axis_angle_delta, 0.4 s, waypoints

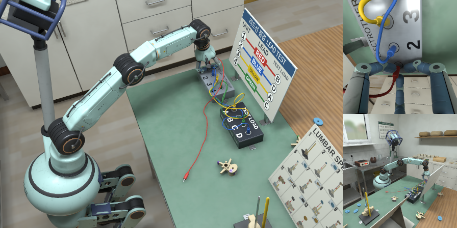R 681 183 64, 17 9 -98, -74 66 -7, 19, tips 0 -17 133, 15 9 133, -15 9 133. Base. Camera 178 -1123 1322, 15 65 -74, 94 -32 -10

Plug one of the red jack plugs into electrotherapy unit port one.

position: 0.4 0.2 0.4; rotation: -0.38 0.92 -0.02 0.7; gripper: 1.8; thumb: 0.0 0.0 0.0; index: 0.0 0.0 0.0; middle: 0.0 0.0 0.0
base: 0.0 0.0 0.0
